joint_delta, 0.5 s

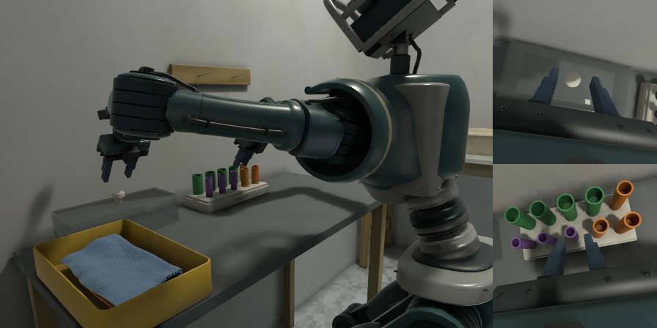R joints 92 19 -88 103 -122 88 83, 519 -13 135, 58 0 -82, 2 -100 1, 30. L joints 114 65 -113 96 -99 58 35, 581 375 157, 57 1 -82, 1 -100 0, 50. Torso joints 287. Base. Camera -237 741 345, 68 -70 -20, -72 -69 -2

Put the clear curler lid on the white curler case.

R494635506652472454460500 L500500500500500500500500 B500500500
